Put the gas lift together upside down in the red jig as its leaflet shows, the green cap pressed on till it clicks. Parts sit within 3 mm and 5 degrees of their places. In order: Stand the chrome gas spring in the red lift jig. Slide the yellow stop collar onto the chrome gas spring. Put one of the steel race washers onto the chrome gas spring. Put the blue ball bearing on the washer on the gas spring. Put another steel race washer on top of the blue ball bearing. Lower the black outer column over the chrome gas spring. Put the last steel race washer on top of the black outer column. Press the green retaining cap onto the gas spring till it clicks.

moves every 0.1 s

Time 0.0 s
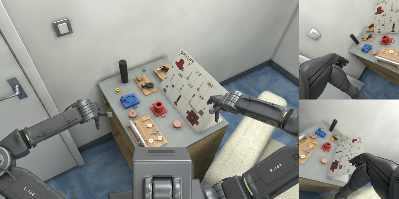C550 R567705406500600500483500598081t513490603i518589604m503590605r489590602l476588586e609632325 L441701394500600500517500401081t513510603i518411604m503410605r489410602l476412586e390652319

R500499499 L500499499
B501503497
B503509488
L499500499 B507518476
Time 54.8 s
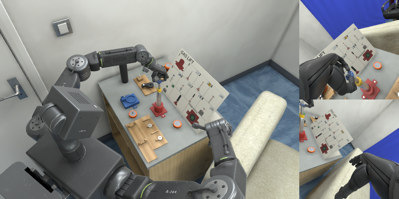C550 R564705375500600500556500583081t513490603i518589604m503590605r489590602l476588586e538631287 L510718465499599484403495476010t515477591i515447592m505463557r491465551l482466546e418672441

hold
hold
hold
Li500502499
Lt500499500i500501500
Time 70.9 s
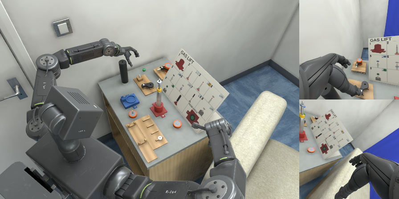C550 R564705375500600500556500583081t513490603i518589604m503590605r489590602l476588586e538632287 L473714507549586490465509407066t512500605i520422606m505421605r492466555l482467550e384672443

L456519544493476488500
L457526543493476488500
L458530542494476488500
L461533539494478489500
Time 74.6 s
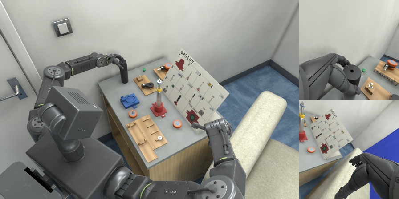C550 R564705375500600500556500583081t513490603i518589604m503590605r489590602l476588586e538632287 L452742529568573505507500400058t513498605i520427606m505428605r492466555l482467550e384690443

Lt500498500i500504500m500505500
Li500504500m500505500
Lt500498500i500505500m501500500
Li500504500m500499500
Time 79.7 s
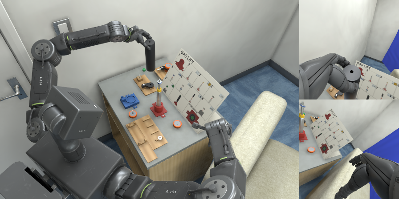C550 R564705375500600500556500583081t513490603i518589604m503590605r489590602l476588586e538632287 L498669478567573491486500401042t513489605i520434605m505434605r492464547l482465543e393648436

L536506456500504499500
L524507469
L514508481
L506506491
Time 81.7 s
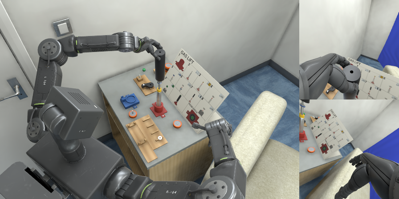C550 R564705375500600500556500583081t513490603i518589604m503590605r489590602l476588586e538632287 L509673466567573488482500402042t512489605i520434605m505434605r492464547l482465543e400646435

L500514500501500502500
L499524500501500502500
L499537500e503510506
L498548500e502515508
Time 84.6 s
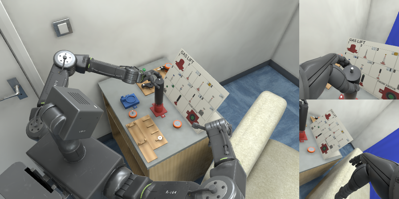C550 R564705375500600500556500583081t513490603i518589604m503590605r489590602l476588586e538632287 L509720466565575489482501402048t513492605i521432606m505432605r492464547l482465543e404667443

Lt500508500i499490500m500490500l501502502
Lt500506500m500492500r500500504l500502504
Lr500501503l500501503
Lr500501506
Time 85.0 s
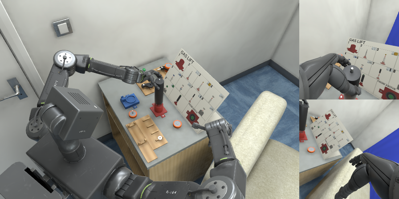C550 R564705375500600500556500583081t513490603i518589604m503590605r489590602l476588586e538632287 L509720466565575489482501402064t513499605i520422606m505422605r492465550l482467546e404667443

Ll500500501
Ll500500501
Lr500500502l500500501
Ll501500501
Ll501500501
Ll500500501
L498498500l500500502
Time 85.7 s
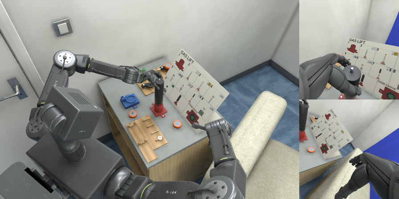C550 R564705375500600500556500583081t513490603i518589604m503590605r489590602l476588586e538632287 L509720466565575489482501402065t513500605i520422606m505422605r492466555l482467549e404667443

L498495500
L496490500
L492481500
L487473499500501501500e488481496
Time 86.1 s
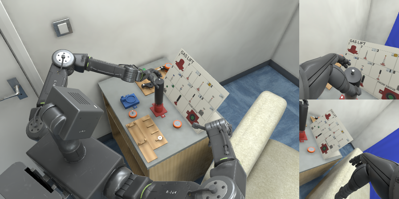C550 R564705375500600500556500583081t513490603i518589604m503590605r489590602l476588586e538632287 L508717467565575489482501402065t513500605i520422606m505422605r492466555l482467550e402666442

L478468495501502503500e480475494
L468468490503504506500e472472492
L455473482504506511500e462473490
L444480476506508515500e455475488
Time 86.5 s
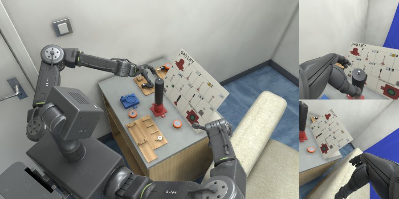C550 R564705375500600500556500583081t513490603i518589604m503590605r489590602l476588586e538632287 L498708464560579489479502402065t513500605i520422606m505422605r492466555l482467550e395658440

L436487470507510518500e449480486
L431491467507511519500e445489485
L429494465507512520500e443499485
L429496465507512521500
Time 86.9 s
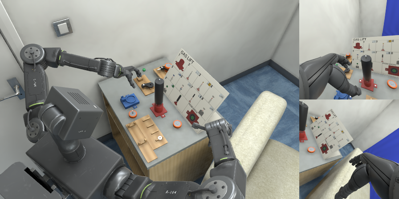C550 R564705375500600500556500583081t513490603i518589604m503590605r489590602l476588586e538632287 L477706454543590490468505405065t513500605i520422606m505422605r492466555l482467550e378654436

L433497467507512520500
L440498469506511518500
L452499475505509515500e465514488
L465500482503506511500
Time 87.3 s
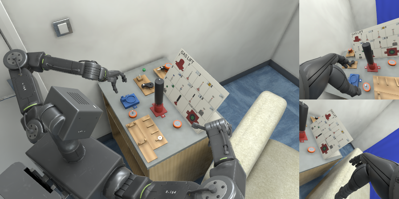C550 R564704375500600500556500583081t513490603i518589604m503590605r489590602l476588586e538632287 L459705445526596493457505410065t513500605i520422606m505422605r492466555l482467550e363657431

L479500489502504507500
hold
hold
hold
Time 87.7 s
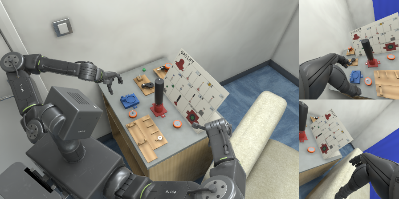C550 R564705375500600500556500583081t513490603i518589604m503590605r489590602l476588586e538632287 L456705444521598493455504411065t513500605i520422606m505422605r492466555l482467550e359659430

L498499499500500501500
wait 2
B500500499
B500501492
L500500499 B501503478
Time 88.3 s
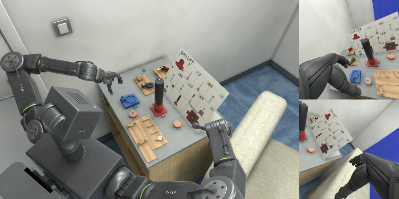C550 R564705374500600500556500583081t513490603i518589604m503590605r489590602l476588586e537632287 L456705444520598493454503411065t513500605i520422606m505422605r492466555l482467550e360659430

B502504462
B503506447
B504507436
B504508429
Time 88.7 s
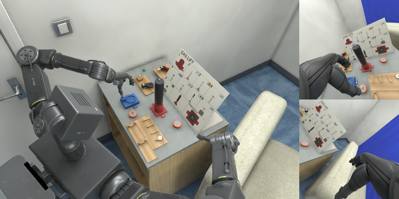C550 R569705358500600500567500574081t513490603i518589604m503590605r489590602l476588586e530632274 L472705441519598490442503419065t513500605i520422606m505422605r492466555l482467550e375659442

B504508426
B504508426
B504508431
B503507440
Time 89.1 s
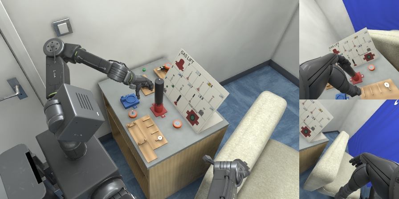C550 R571705332500600500581500559081t513490603i518589604m503590605r489590602l476588586e516632258 L493705434517598487426503432065t513500605i520422606m505422605r492466555l482467550e399659454

B503505452
B502504466
B501502482
B500506490
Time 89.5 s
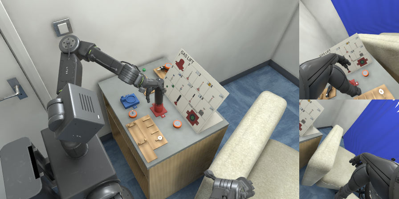C550 R570705318500600500587500550081t513490603i518589604m503590605r489590602l476588586e508632251 L504705428515598485420503440065t513500605i520422606m505422605r492466555l482467550e412659459

B499518484
B498535470
B498548458
B498554453
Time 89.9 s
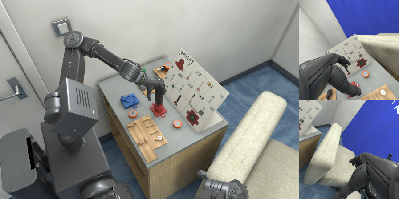C550 R563705317500600500590500543081t513490603i518589604m503590605r489590602l476588586e495631256 L505705432514598484415503447065t513500605i520422606m505422605r492466555l482467550e414659470

B499553453
B499545459
L502499496 B499532471
B499515486
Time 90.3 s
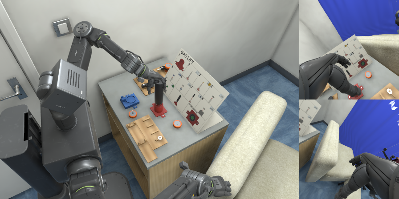C550 R550704320500600499595500532081t513490603i518589604m503590605r489590602l476588586e476632265 L506706441512598482410503457065t513500605i520422606m505422605r492466555l482467550e422659487

hold
hold
hold
hold
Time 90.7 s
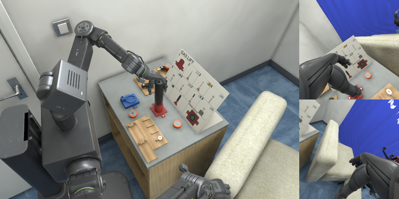C550 R550705318500600500595500532081t513490603i518589604m503590605r489590602l476588586e475632265 L506705439512598482410503458065t513500605i520422606m505422605r492466555l482467550e422659487

hold
hold
hold
hold
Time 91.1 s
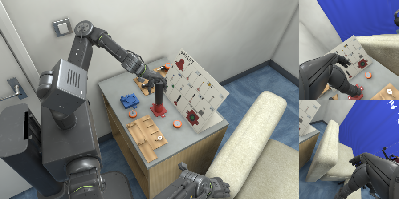C550 R550705319500600500595500532081t513490603i518589604m503590605r489590602l476588586e475632266 L506705440512598482410503457065t513500605i520422606m505422605r492466555l482467550e422659488

Lm500501500
Lt500502500i498497500m499509499
Lt500506500i496493500m499530486
Lt500509499i494491499m500537470
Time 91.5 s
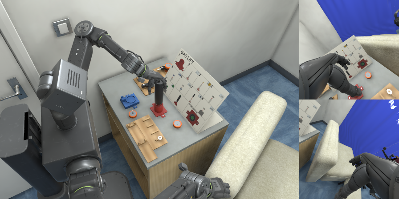C550 R550705319500600500595500532081t513490603i518589604m503590605r489590602l476588586e475632266 L506705440512598482410503457063t513502605i518418606m504435602r492466555l482467550e422659488

Lt500508498i495493498m501527464
Lm501512472
Lt500503499i498498499
Lm500501494
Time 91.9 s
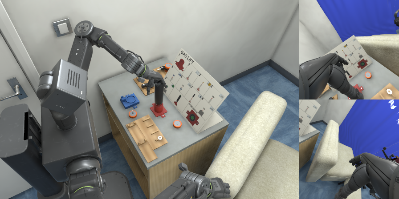C550 R550705319500600500595500532081t513490603i518589604m503590605r489590602l476588586e475632266 L506705440512598482410503457059t513509603i513413605m505462566r492466555l482467550e422659488

hold
hold
L499500499t500498501i500501500
L500502495500502500500t500490500i500506501
L501505488501505500500t500486495i500511494
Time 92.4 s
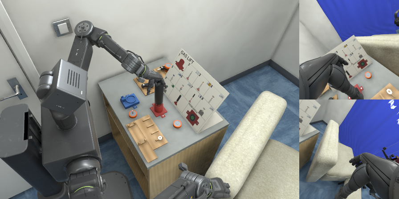C550 R550705319500600500595500532081t513490603i518589604m503590605r489590602l476588586e475632266 L506706439512598482409503458056t513508604i513416606m505463562r492466555l482467550e422659487

L503510476502510500500t500486489i500510490
L505517465504514500500t500489488i500508488
L506527457505519500500t501490491i501508490
L506537456505523500500t501489496i501510495e541497488
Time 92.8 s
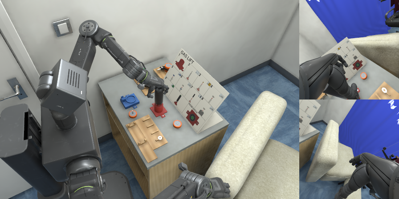C550 R550705319500600500595500532081t513490603i518589604m503590605r489590602l476588586e475632266 L508710431510598484405504469032t513491592i513430594m505463562r492466555l482467550e429657486

L505549462505526501500t501495499i500499500
L504558471505527501500t500496499i500505498m500501499r500500499l500500499
L502566480506527501500t500500499i500503499m500501500r500501500l501500500
L501570485506527500500t500498500i501506499r500500501e527540501
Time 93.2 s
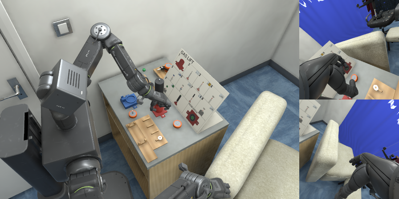C550 R550705319500600500595500532081t513490603i518589604m503590605r489590602l476588586e475632266 L510726421504599488400504496021t514484590i513436591m505464562r492466555l482467550e441660483

L500573488506527500500r500500501l500500501
L500574489506527500500t499501500i500502499
L499575489506527500500t500495499i501507498m500500498r500500498l500500499e522548497
L499574490506527500500t500499500i500501500m500499500r500500499l500500499
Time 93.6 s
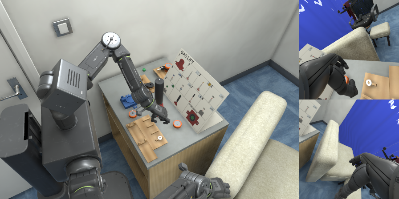C550 R550705319500600500595500532081t513490603i518589604m503590605r489590602l476588586e475632266 L510745418501600493402503521019t513484591i514439591m505464562r492466556l482467550e449673483

L499571491505524500500t501496499i501504499m500500499r500500499
L499565493504521500500t500501500i499497501m500500501r500500501l500500501
L499552495503515500500t500501500
L499539497502510499500
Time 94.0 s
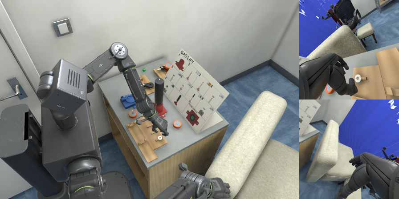C550 R550705319500600500595500532081t513490603i518589604m503590605r489590602l476588586e475632266 L510768415500600499411500546016t514481590i514441591m505464562r492466555l482467550e455685480

L499524499
L499513500
L499506500
hold
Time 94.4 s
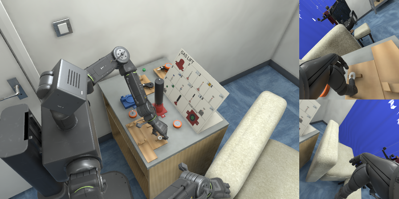C550 R550705319500600500595500532081t513490603i518589604m503590605r489590602l476588586e475632266 L510775414500600500413500550017t514482590i514440592m505464562r492466556l482467550e456689479

hold
hold
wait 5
L500503500
L500507501500500501500
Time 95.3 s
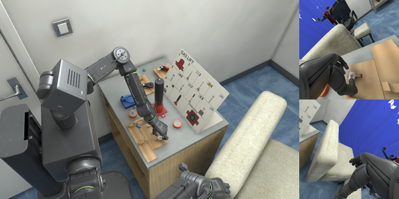C550 R550705319500600500595500532081t513490603i518589604m503590605r489590602l476588586e475632266 L511775414500600500413500550017t514482590i514440592m505464562r492466556l482467550e456689479

L500509501
L500509501
L499506500
hold
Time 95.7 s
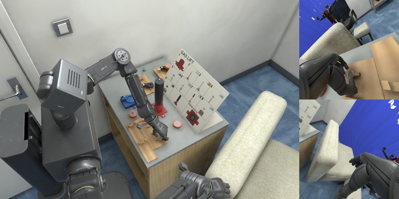C550 R550705319500600500595500532081t513490603i518589604m503590605r489590602l476588586e475632266 L511778415499600500413500550017t514482590i514440592m505464562r492466556l482467550e457691478

hold
Lt500498500i500503500
Lt501495500i501505500
Li501505500
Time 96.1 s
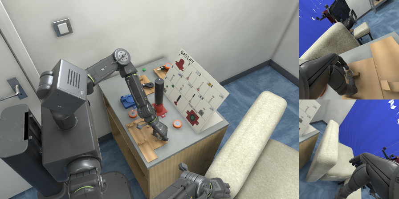C550 R550705319500600500595500532081t513490603i518589604m503590605r489590602l476588586e475632266 L511778415499600500413500550015t514480590i514442592m505464562r492466556l482467550e457691478

Li501505500
Lt500498500i500505500
Li500505500
Lt500501500i500501499
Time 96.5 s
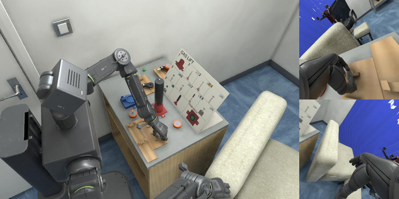C550 R550705319500600500595500532081t513490603i518589604m503590605r489590602l476588586e475632266 L511778415499600500413500550010t514477591i515447592m505464562r492466556l482467550e457691478

Lt500498499i501503498m500500499r500500498l500500498
Lt500496498i501504497m500500497l501500498
Lr500500497
Lt501495498i501506498m500500497l501500498
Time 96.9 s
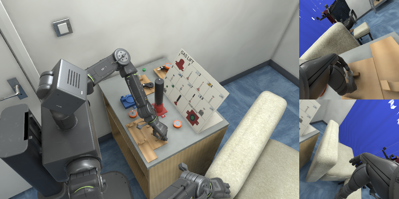C550 R550705319500600500595500532081t513490603i518589604m503590605r489590602l476588586e475632266 L511778415499600500413500550009t514477590i515446591m505464560r492466554l483467549e457691478

Lt500496498m500500497r500500498
Lr500500498l500500498
hold
Lm500500497r500500498l500500498
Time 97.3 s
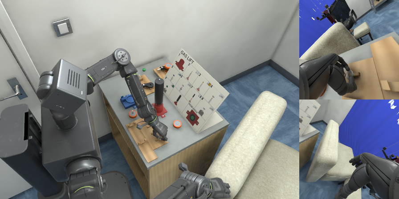C550 R550705319500600500595500532081t513490603i518589604m503590605r489590602l476588586e475632266 L511778415499600500413500550009t515477590i515446592m505464557r492467551l482467546e457691478

L499499500
L499496500r500500498l500500498
L499491501m500499498r500500498l500499498
L499479502500498500500e499483502
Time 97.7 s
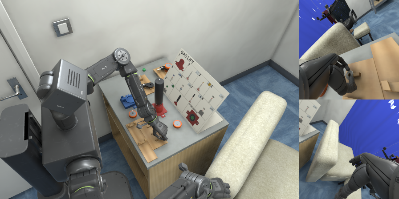C550 R550705319500600500595500532081t513490603i518589604m503590605r489590602l476588586e475632266 L511777415499600500413500550010t515477591i515446592m505463553r492467549l482466544e457691479

L499466504500495500500e496474505
L499451508500490500500r500499499l500499499e489467508
L499439512500486500500e483461510
L499430515499482500500e478459510
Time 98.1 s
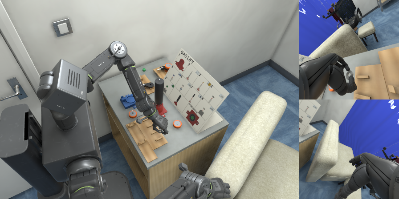C550 R550705319500600500595500532081t513490603i518589604m503590605r489590602l476588586e475632266 L511762417500600500409500541010t515477591i515446592m505463553r492466548l482465543e454682481

L499425516499479500500e475457510
L498423517499478500500r499499499e473457508
L498422518499477500500e472458506
L498421518499477500500e472461504
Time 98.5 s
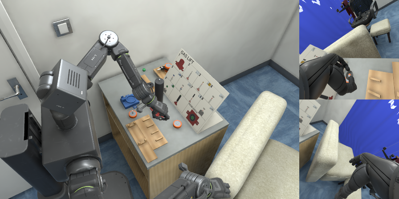C550 R550705319500600500595500532081t513490603i518589604m503590605r489590602l476588586e475632266 L511739422501600498402501519009t515477590i515447592m505463553r491465547l482465543e446669484

L498421519499477500500e473463501
L498424521499477501500e473466500
L498430525498477501500e474471499
L498443535498476501500
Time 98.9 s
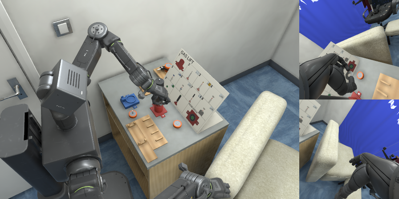C550 R550705319500600500595500532081t513490603i518589604m503590605r489590602l476588586e475632266 L511717429501600497400501495009t515477590i515447592m505463553r491465547l482465543e437659484

L498457546499476500500
L497474559499476500500
L498487569499476500500
L497497572499478500500e469516510
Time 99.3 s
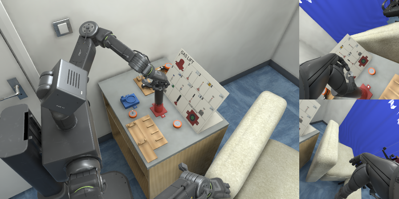C550 R550705319500600500595500532081t513490603i518589604m503590605r489590602l476588586e475632266 L510709446502600495405501470009t515477591i515447592m505463553r491465547l482465543e427659487

L498503569499479500500
L497507556500483500500
L498509542500487500500
L498510525
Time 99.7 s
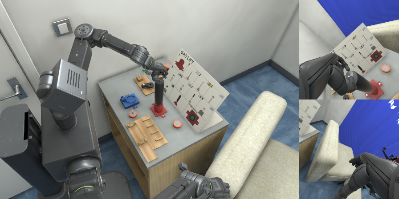C550 R550705319500600500595500532081t513490603i518589604m503590605r489590602l476588586e475632266 L510711463503600495411500454009t515477591i515446592m505463553r491465547l482465543e420664489

L499509513
hold
hold
hold
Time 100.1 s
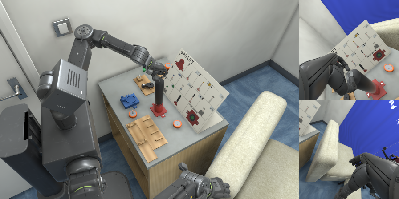C550 R550705319500600500595500532081t513490603i518589604m503590605r489590602l476588586e475632266 L510713465503600495412500453009t515477591i515446592m505463553r491465547l482465543e419665490

L499500500
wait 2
L499500500495500496500
L499501501490500493500
L499502501490500493500
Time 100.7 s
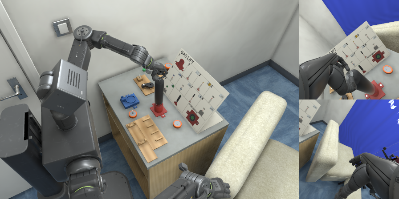C550 R550705319500600500595500532081t513490603i518589604m503590605r489590602l476588586e475632266 L510713465506599490412501452009t515477591i515446592m505463553r491465547l482465543e417667490

L499503501493500495500
L500504502
L501505502
L500505502
